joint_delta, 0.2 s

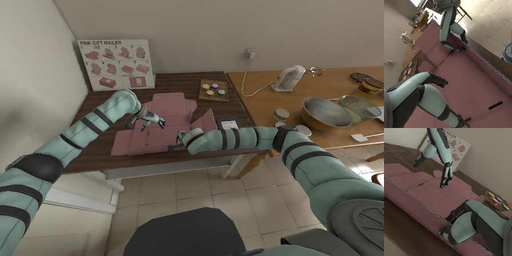R joints 60 39 -71 113 49 -87 124, 465 -25 46, -2 28 -96, 100 -5 -3, 0, tips 13 27 103, 17 35 102, 4 37 102. L joints 63 34 -46 79 95 -87 -10, 559 87 79, 6 22 -97, -18 96 21, 81, tips 13 11 103, 18 -89 104, 3 -92 105. Torso joints 214. Base. Head -11 43. Camera 153 -15 580, 60 -14 -79, -19 -98 3

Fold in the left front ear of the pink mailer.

R492495493487486510497500t504535481i498485490m501492495 L475561534584529511562500t500500500i500500500m500503500 B500500500 E501500
